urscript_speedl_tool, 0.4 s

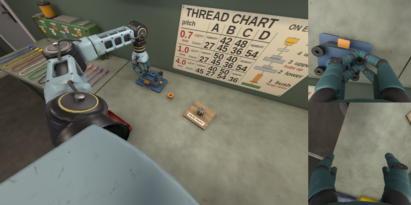R 407 251 -35, -1 100 -1, -4 1 100, 112, tips 19 -66 131, 19 66 131, -19 66 131, -19 -66 131. L -74 433 559, 0 100 0, -96 0 29, 0, tips 19 5 131, 19 -6 131, -19 -6 131, -19 4 131. Base. Head 47 52. Camera 520, 0 79 61, 100 0 0

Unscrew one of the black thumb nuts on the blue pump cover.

speedl(in_tool([0.000, 0.000, 0.000, 0.00, 0.00, 0.00]), a=5) # right
rq_move(0) # right
set_thumb([0.000, 0.000, 0.000]) # right
set_index([0.000, 0.000, 0.000]) # right
set_middle([0.000, 0.000, 0.000]) # right
set_ring([0.000, 0.000, 0.000]) # right
speedl(in_tool([0.002, 0.002, 0.000, 0.02, 0.01, -1.15]), a=5) # left
rq_move(235) # left
set_thumb([-0.001, 0.048, 0.014]) # left
set_index([0.000, -0.062, 0.022]) # left
set_middle([0.000, -0.055, 0.020]) # left
set_ring([0.000, 0.062, 0.022]) # left
set_base([0.000, 0.000, 0.000])
set_head([0.00, 0.00])
